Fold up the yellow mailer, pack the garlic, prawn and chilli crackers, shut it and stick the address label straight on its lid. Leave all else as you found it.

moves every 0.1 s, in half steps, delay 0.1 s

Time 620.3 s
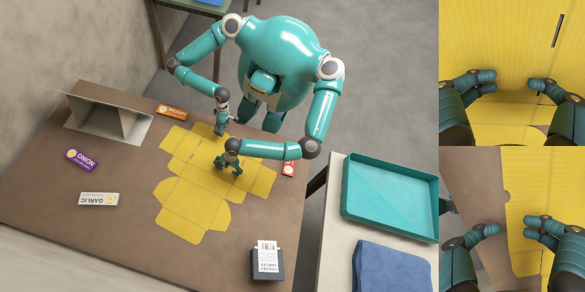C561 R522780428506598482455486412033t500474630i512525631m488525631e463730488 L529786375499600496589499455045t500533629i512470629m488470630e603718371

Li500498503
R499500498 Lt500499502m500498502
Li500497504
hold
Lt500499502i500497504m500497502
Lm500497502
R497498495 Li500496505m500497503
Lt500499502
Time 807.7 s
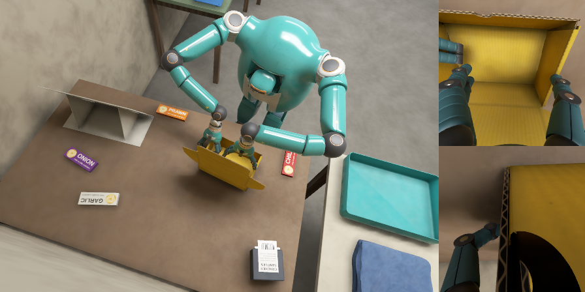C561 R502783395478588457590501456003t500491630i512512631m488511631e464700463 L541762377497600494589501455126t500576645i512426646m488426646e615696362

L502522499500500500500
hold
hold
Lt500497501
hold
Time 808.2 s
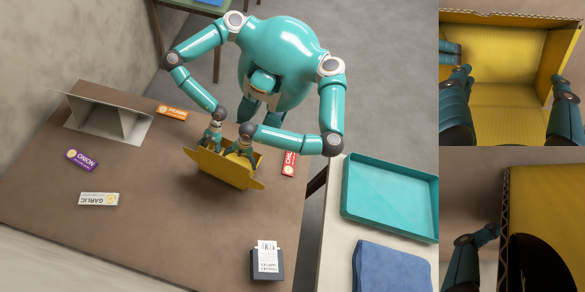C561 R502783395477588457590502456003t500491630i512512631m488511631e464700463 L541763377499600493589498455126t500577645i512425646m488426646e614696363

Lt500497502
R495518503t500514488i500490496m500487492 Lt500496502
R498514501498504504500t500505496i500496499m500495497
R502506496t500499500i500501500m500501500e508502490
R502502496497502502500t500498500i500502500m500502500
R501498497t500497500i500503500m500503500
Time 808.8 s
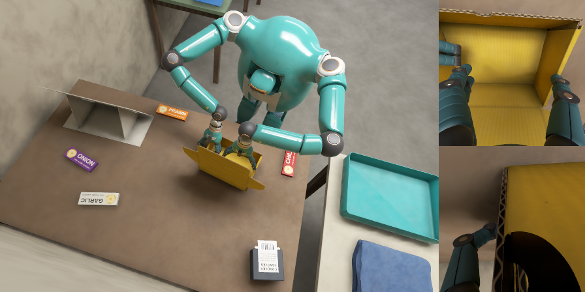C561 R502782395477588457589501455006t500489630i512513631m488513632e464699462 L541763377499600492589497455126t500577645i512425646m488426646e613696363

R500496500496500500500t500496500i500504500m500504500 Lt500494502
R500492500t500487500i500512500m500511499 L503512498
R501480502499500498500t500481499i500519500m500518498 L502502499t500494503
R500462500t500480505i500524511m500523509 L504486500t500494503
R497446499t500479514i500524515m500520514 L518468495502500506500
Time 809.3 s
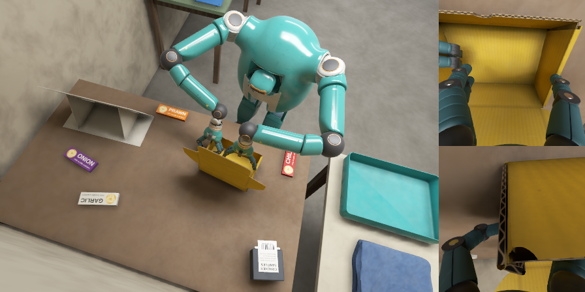C561 R503778395478587455589499455037t500473630i512528632m488527631e463698463 L541762377499600493589498455126t500574646i512425646m488426646e614695363

R499436503504500500500t500482514i500515512 L535456492497500507500t500499500
R499430506508500497500i500507505m500507506 L550458492494500506500t500503498
R498428508511500495500m500505503 L557464490493500504500
R492426517516500492500e494436516 L564468488493500504500t500503499
R487426525524500489500 L565468487493500504500
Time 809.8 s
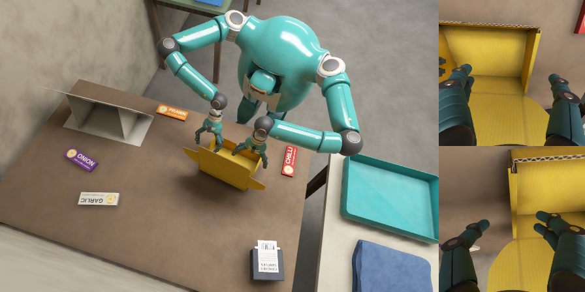C561 R502760396481590461589500455078t500452646i512548646m488547646e461686466 L553751374494599488589500455126t500574646i512425646m488426646e627689361

R487430527527500487500t500499500 L564470488492500503500
R487440527525500487500t500499500 L555476489492500503500
R490456521520500490500 L540482492
R494472513513500494500 L525490494498500501500
R497490507 L511496498
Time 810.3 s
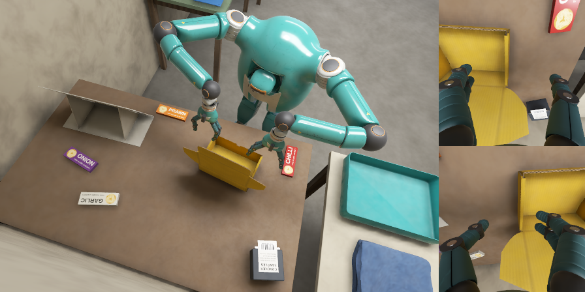C561 R499743403490597480589499455079t500451645i512548646m488548646e459672472 L567744371490598482589501455126t500575646i512426646m488426646e644683363

R498498501
hold
L500502500
hold
hold
R500502500502500499500
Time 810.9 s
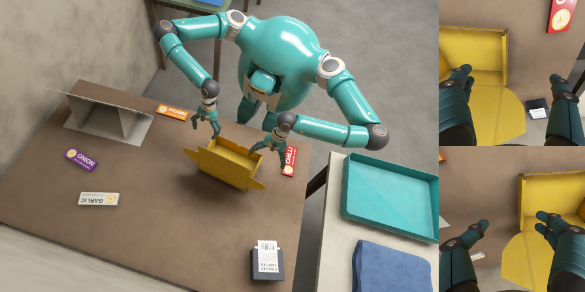C561 R499743404491598481589500455079t500451645i512548646m488548646e459671472 L568744371490598482589501455126t500575646i512425646m488426646e646682364

hold
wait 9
Rt500499501i500501501m500501501
Rt500492502i500507502m500508502
Rt500484502i500517502m500515502
Rt500480500i500521500m500518500
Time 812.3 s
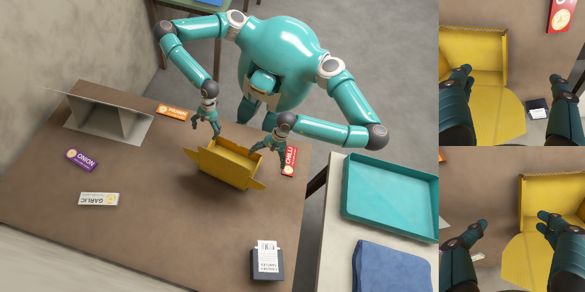C561 R499743404491598482589500455090t500446647i512553648m488553648e459672472 L568744371490598482589501455126t500575646i512425646m488426646e646682364

Rt500483499i500516499m500518498
Rt500491499i500510498
Rt500495499
hold
hold
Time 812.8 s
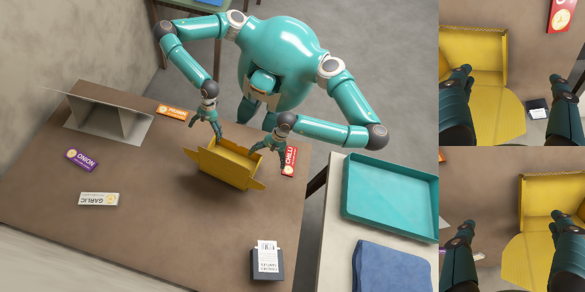C561 R499743404491598482589500455126t500426646i512573647m488574647e459672472 L568744371490598482589501455126t500575646i512425646m488426646e646682364

R489506512500510500500t500508500i500492500m500491500 L519510507503496498500t500492500i500509500m500509500
R476512529501522497500t500512500i500488500m500488500 L541522517510494496500t500488500i500513500m500513500
R460520549503538493500i500489500m500489500 L567534527517492494500t500489500i500511500m500512500
R447526562505550492500t500508499i500489499m500490499e475502561 L585542534522490491500t500491500i500510500m500510500
R440528569505556492500t500506500i500496500m500496500 L593546538524488489500t500493500i500504500m500505500
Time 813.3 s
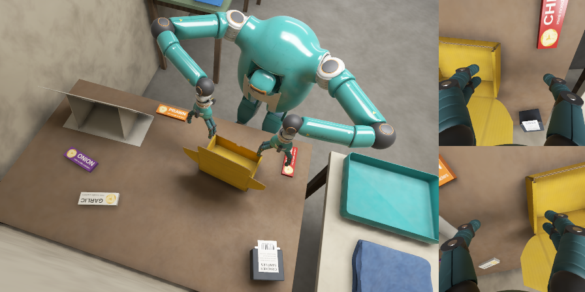C561 R493746412491598485578498437107t500437646i512561647m488561647e456673478 L579750375495599491591501459107t500563646i512438647m488439647e653683366

R441528571505556492500t500506500i500496500m500496500 L593548538524488489500i500504500m500504500
R441530571505556492500t500503501i500494501m500494501 L590548538522488491500t500502500i500503500m500503500
R440530569505556492500t500498500i500498500m500498500 L582542533521490492500t500491502i500513501m500512501
R441530571505556492500t500501500i500498500m500498500 L563532524517492494500t500498499i500501500m500501500
R439530572506554491500t500514500i500489500m500489500 L538520516511494495500t500489500i500508500m500507500
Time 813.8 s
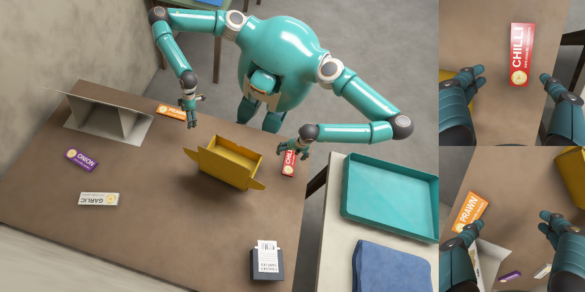C561 R476754431492599493534496406096t500442646i512554647m488554647e451674498 L603762386503599512595501469089t500555647i512449647m488449647e671681374

R438530570505554490500t500502499i500501499m500501499e499494569 L519508507t500503498i500495499m500495499
R440528569504556491500i500504500m500504500 Lt500504499
R445526566503552493500
R450526560504546495500i500503500m500503500
R461518543504534495500
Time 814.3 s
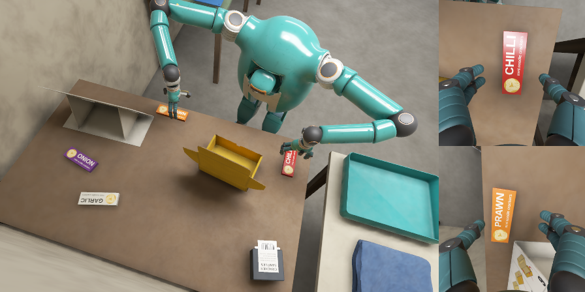C561 R460762452499600499480499402094t500444645i512555647m488555647e451674519 L606763387504599515596500471094t500556645i512445647m488445646e675680377

R477510527502522496500
R490504511
hold
R500500500500500500500
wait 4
R501500502 L499500503
hold
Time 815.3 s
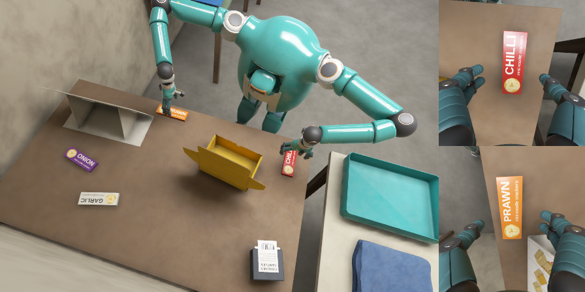C561 R456764456501600500470500404095t500444645i512555647m488555647e451674523 L606763387504599515596500471094t500557645i512445646m488445646e675680377

L500500500
hold
hold
R494534506t500506500i500497500m500497500 L504536500t500493500i500505500m500505500e494510494
R489568509500502500500t500514500i500489500m500489500 L507572500500502500500t500485500i500512500m500513500
R493576507i500489500m500489500 L506576501t500487500i500512500
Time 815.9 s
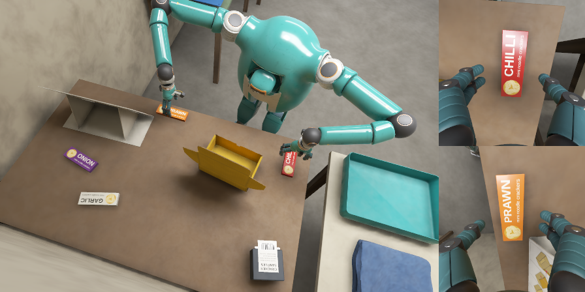C561 R456769457501600500470501405090t500447645i512554647m488554647e451675522 L607769387504599515596500471088t500553645i512447646m488447646e674681376

R497560502t500507500i500489500m500489500 L502560499t500493500i500512500m500512500
R501544502t500503500i500488500m500488500 L501546502t500498500i500512500m500512500
R501530502t500502500i500488500m500488500 L501532502t500498500i500512500m500512500
R498516501t500505500i500488500m500488500 L500516500t500495500i500512500m500512500
Rt500510500i500488500m500488500 Lt500489500i500511500m500511500
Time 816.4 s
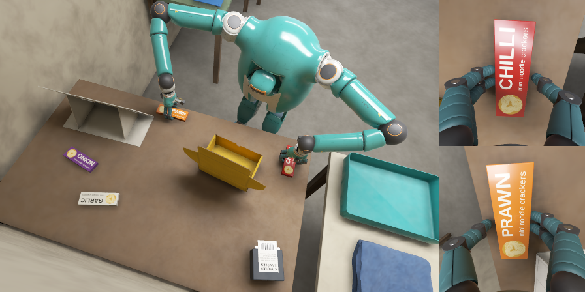C561 R455781457500600500470500405061t500458645i512536647m488536647e449682519 L607782388504599515595501470059t500542646i512466647m488466646e672690374

Rt500512500i500494500m500489500 Lt500488500i500505500m500505500
Rt500501500i500499500m500495500 Lt500499500i500501500m500500501
Rt500503499i500496499m500497499 Lt500496499i500505499m500504499
R502506503t500508498i500491498m500493498 Lt500491498i500510497m500509498
Rt500514497i500488497m500489497 Lt500486497i500513497m500511498
Rm500489498
Rt500514498i500488498 L502502499m500511498
hold
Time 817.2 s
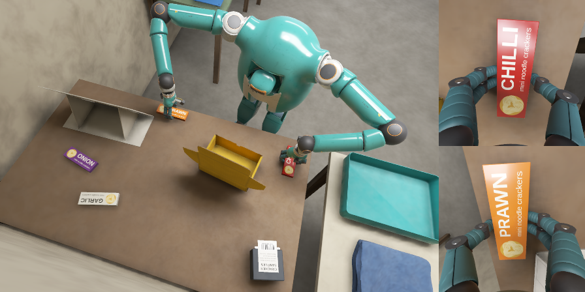C561 R455782457500600499470500405050t500463645i512531646m488531646e449682519 L607782388504599515595501470050t500537645i512470646m488469646e672690374

R501502502 L502500499
R501486502 L502488499
R501466502e504478510 L502470499
R504440495e506466513 L500444500
R508426490 L501428502
R517428482 L500426500
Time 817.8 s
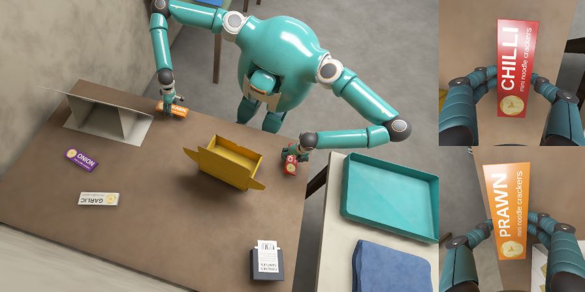C561 R456772456501600500470500405050t500463645i512531647m488531646e450678520 L607773388504599515596501470050t500538645i512470646m488470646e673686375

R525438472502502499500 L500434500
R542454457 L500452500
R556468443500504500500 L500470500
R569482430500504500500 L499486498
R576488421500504500500e500504403
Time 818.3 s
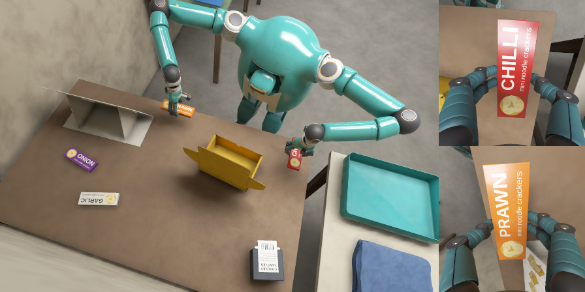C561 R466759445500600500467500405050t500463645i512531647m488531646e450675515 L607760388504599515596500470050t500538645i512470646m488470646e676678378

R581492418500506500500
R581492418500506500500
R581494418500504500500
R581494418500504500500
R582494417500504500500e538508395
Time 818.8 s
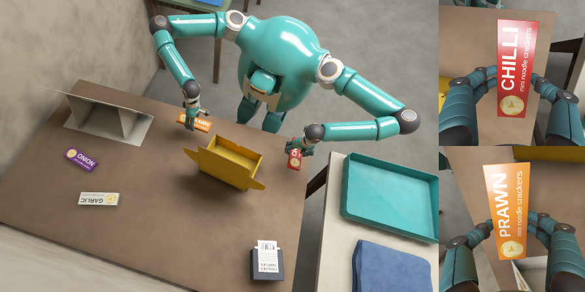C561 R488757423500600500463500407050t500463645i512531647m488531646e452677487 L607760387504599515595500470050t500538645i512470646m488470646e676678378

R582494417500504500500e546504397
R582494417500506500500e552506403
R581494418500506500500e558510409
R581492418497504499500e564508414
R581492418497504499500e572506419
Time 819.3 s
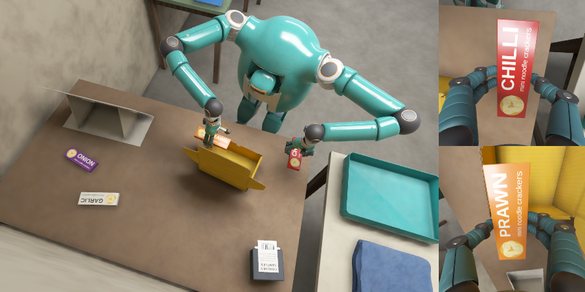C561 R510755400500600501459501409050t500463645i512531647m488531646e466680460 L607760387504599515595500470050t500538645i512470646m488470646e676678378

R577494423500504500500
R570494427498504501500
R553498445498504501500
R534498467
R515498483 L501500502
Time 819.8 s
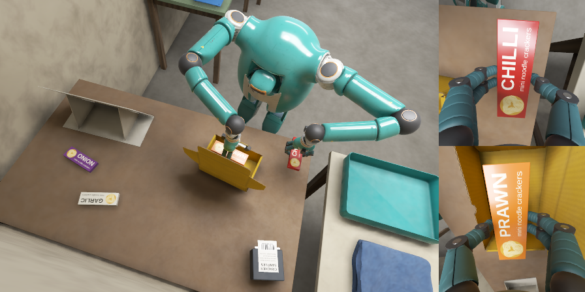C561 R528754382499600501455501411050t500463645i512531647m488531646e485682441 L607760387504599515595500470050t500538645i512470646m488470646e676678378

hold
L500500500
hold
hold
R499518503
R499540503499500498500
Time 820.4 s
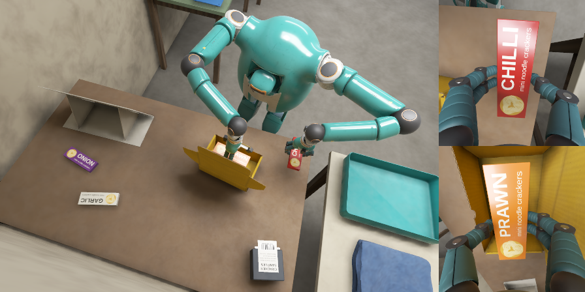C561 R529754380500600500455500410050t500463645i512531647m488531646e487682440 L608760387504599515595500470050t500538645i512470646m488470646e676678378

R499566503e502534499
R499582503e507542496
R501586502e510548496
R501582502e511548495
R500560500
